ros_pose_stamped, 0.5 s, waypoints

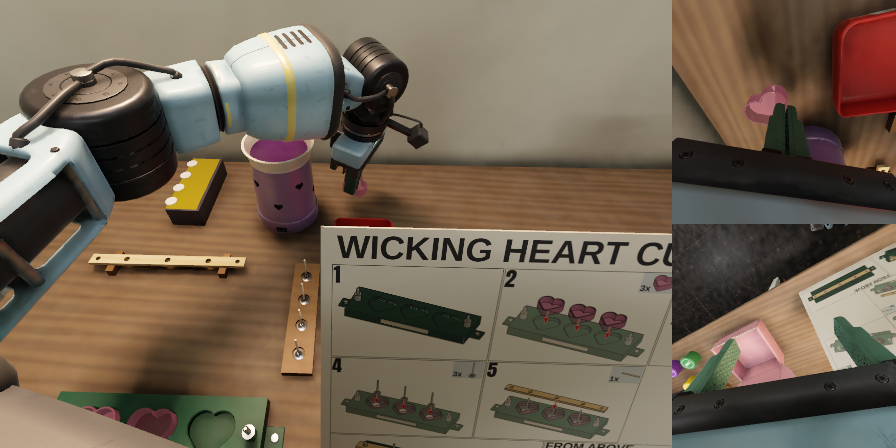R 302 -407 310, 0 0 -100, 0 100 0, 110. L 652 118 55, 4 12 -99, -98 19 -2, 1. Base. Head 16 48. Camera 211 22 451, 64 18 -74, 27 -96 0
right_pose: {position: {x: 0.3018, y: -0.4067, z: 0.3096}, orientation: {x: 0.000, y: 1.000, z: 0.000, w: 0.001}}
right_gripper: {position: 0.1100}
left_pose: {position: {x: 0.6525, y: 0.1180, z: 0.0550}, orientation: {x: -0.637, y: 0.768, z: 0.031, w: 0.054}}
left_gripper: {position: 0.0011}
base: {forward: 0.0000, left: 0.0000, turn_left: 0.000}
head: {pan: 0.277, tilt: 0.837}

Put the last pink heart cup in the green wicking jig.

right_pose: {position: {x: 0.3016, y: -0.4071, z: 0.3096}, orientation: {x: 0.000, y: 1.000, z: 0.000, w: 0.001}}
left_pose: {position: {x: 0.5759, y: 0.0519, z: 0.1168}, orientation: {x: -0.753, y: 0.655, z: 0.039, w: 0.045}}
left_gripper: {position: 0.0001}
base: {forward: -0.0001, left: 0.0000, turn_left: 0.000}
